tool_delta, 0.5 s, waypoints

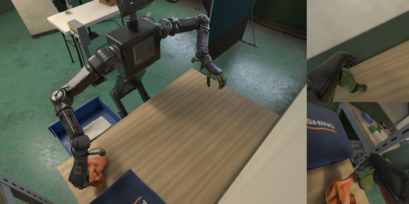R -367 938 298, -4 100 -6, -15 -6 -99, 0, tips 14 33 124, 21 48 125, 7 49 126, -13 47 122, -27 49 109. L 342 838 842, 8 86 -50, -62 44 66, 70, tips 15 -4 125, 21 -89 125, 4 -89 125, -12 -90 122, -27 -90 109. Base. Camera 1849, -3 76 65, 100 5 0

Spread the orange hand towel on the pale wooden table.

R503481462496501498499t505534484i497481491m498489494r500500500l500500500 L500500500500500500501t500500500i500500500m500500500r500500500l500498500 B500500500
